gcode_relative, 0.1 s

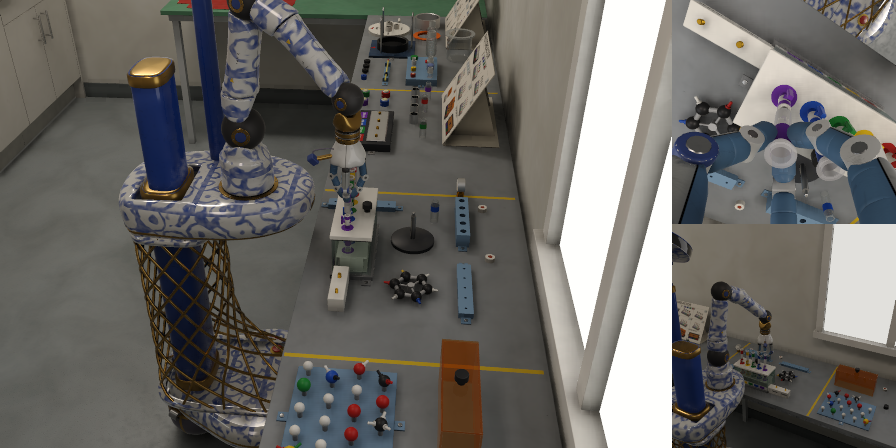R 341 -118 234, -1 -1 -100, -1 100 -1, 10, tips 0 -14 146, 10 5 146, -11 6 146. Base. Camera 520 -1665 1173, -11 83 -55, 99 12 -1

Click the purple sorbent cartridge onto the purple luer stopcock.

G91 G1 X0.0 Y0.0 Z-0.9 A0.0 B0.0 C0.0 S0.0
